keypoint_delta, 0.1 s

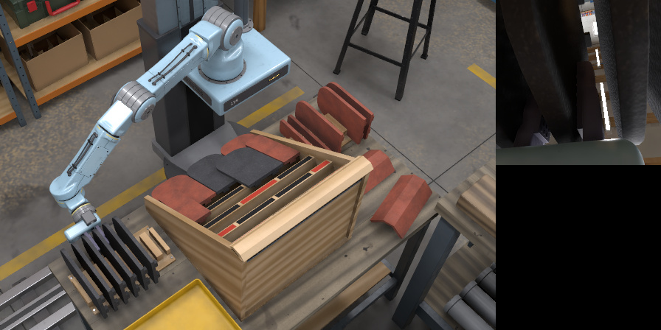R -383 1642 921, 61 25 -75, 78 0 63, 20. Base. Camera 1723, 1 81 59, 100 -2 0

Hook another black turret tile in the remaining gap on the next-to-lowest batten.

R500500500515500512484500487 B500500500
